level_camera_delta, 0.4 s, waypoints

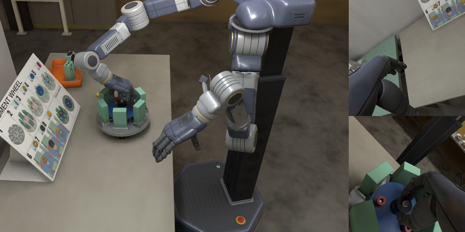R -174 862 1107, 0 100 1, 96 0 27, 31, tips 14 22 124, 24 69 126, 6 68 125, -10 40 65, -22 39 59. L 34 713 703, 0 100 0, 98 0 22, 96, tips 15 12 123, 21 -106 124, 4 -106 125, -13 -107 122, -28 -104 102. Base. Camera 987, 2 64 77, 100 -4 0

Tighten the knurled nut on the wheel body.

R500500501499592501484t503520495i499490497m500492497r500500496l501501497 L499500500500500500500 B500500500
